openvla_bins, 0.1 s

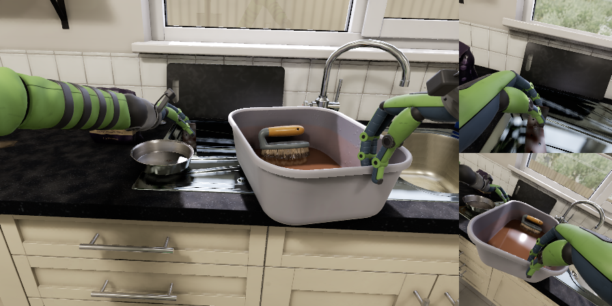R 238 26 472, -19 82 54, -14 -57 81, 7, tips 15 27 147, 24 48 145, 6 50 144. L -123 -72 863, 57 41 71, 41 61 -68, 17, tips 15 -25 147, 24 -57 144, 6 -56 144. Camera 335, 3 -91 -42

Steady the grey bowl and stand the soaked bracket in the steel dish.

128 128 128 128 128 128 0 128 128 128 128 128 128 128 128 128 128 128 128 128 128 128 17 128 128 128 128 129 128 128 129 128
